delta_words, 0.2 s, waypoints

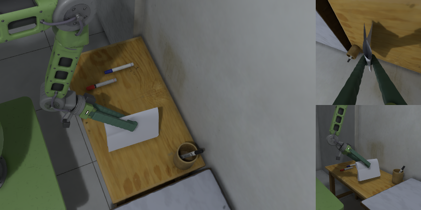R 17 1178 500, 78 62 0, -38 48 79, 1. Camera 1796, 9 89 44, 99 -10 0

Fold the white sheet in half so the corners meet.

R left 9 down 21 away 20 tipnear 10 cw 1 tipright 4 close 1
